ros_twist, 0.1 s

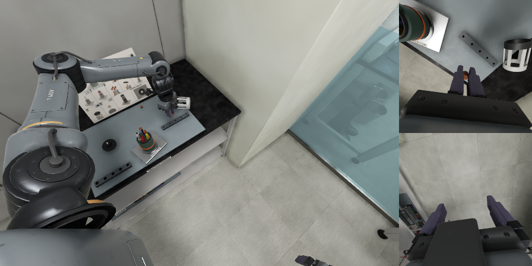R 455 -300 837, 0 0 -100, 0 -100 0, 94. L 376 565 947, 1 1 -100, 87 49 1, 13. Base. Head 55 59. Camera 199 55 1623, 29 42 -86, 82 -58 0

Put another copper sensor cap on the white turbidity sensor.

right_twist: {linear: {x: 0.000, y: 0.000, z: 0.000}, angular: {x: 0.00, y: 0.00, z: 0.00}}
right_gripper: {position: 0.094}
left_twist: {linear: {x: -0.216, y: -0.011, z: 0.109}, angular: {x: 0.00, y: 0.00, z: 0.68}}
left_gripper: {position: 0.000}
cmd_vel: {linear: {x: 0.000, y: 0.000}, angular: {z: 0.00}}
head: {pan: 0.00, tilt: 0.00}
